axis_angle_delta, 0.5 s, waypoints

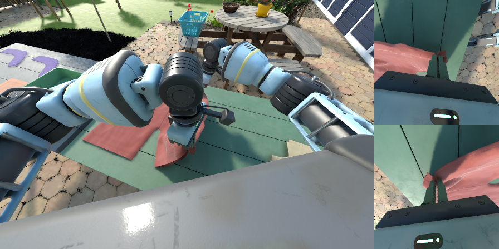R 654 -187 910, 10 17 -98, -85 52 0, 6. L 333 -62 1003, -4 -8 -100, -79 62 -2, 4. Base. Head -12 55. Camera 167 -15 1338, 56 -12 -82, -21 -98 0

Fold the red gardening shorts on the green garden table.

right rotation: 0.32 -0.91 -0.24 0.1; gripper: 0.7
left position: 0.0 0.0 0.0; rotation: 0.80 0.14 0.58 0.1; gripper: 0.0
base: 0.4 0.8 0.0
head: 0.1 0.0
